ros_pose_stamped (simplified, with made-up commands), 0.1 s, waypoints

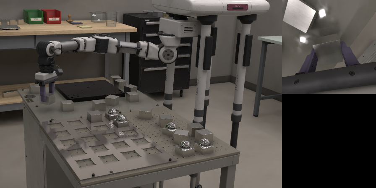R 900 55 61, 0 0 -100, 77 64 0, 51. Base. Camera 1339 1790 619, -45 -85 -29, -89 46 4
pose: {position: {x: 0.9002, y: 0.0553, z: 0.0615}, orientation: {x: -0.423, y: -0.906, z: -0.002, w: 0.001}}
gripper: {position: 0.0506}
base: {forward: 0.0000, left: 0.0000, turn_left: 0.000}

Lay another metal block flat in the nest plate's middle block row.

pose: {position: {x: 0.8602, y: 0.1922, z: 0.0915}, orientation: {x: -0.605, y: -0.796, z: 0.003, w: -0.031}}
gripper: {position: 0.0415}
base: {forward: -0.0004, left: -0.0001, turn_left: 0.000}
